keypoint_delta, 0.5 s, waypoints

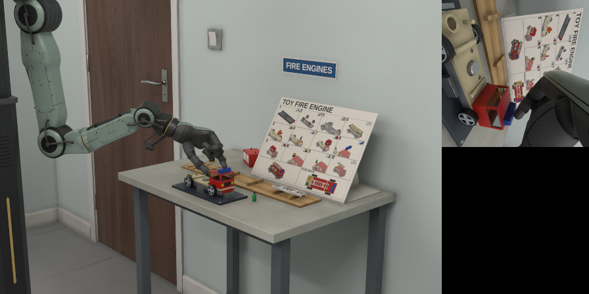R -24 536 1926, 52 64 -57, 77 -4 64, 33, tips 19 21 149, 19 92 150, 8 52 89, -13 48 79. Base. Camera 648, 0 24 97, 100 0 0

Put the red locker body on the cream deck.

R504480500500502503493504497t500500500i501498499m500500500r500500500 B500500500
